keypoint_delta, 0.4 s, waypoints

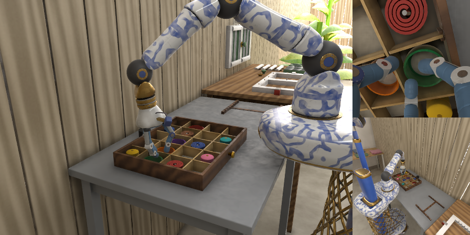R -64 396 852, 17 99 3, -97 17 -17, 26, tips 0 -26 148, 16 9 147, -16 9 146. Base. Camera 458, -1 32 95, 100 2 0

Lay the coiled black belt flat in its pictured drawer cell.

R488469591523502446428501494t500475499i523514500m477513500 B500500500
